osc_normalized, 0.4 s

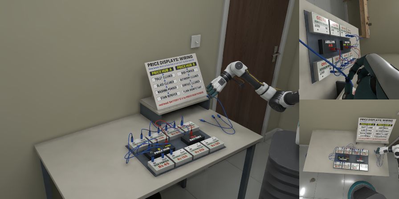R 553 -345 197, 61 7 -79, -7 100 4, 1, tips 17 35 106, 20 58 108, 7 45 63, -10 43 56, -22 42 50. Base. Camera 159 1202 899, 41 -81 -42, -89 -46 2

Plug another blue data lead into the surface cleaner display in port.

[-0.121, -0.048, 0.526, 0.071, -0.006, 0.081, 0.99, 0.001, -0.001, 0.000, 0.001, 0.000, -0.003, 0.000, 0.000, 0.000, 0.000, 0.000, 0.000, 0.000, 0.000, 0.000, 0.000, 0.000, 0.000]
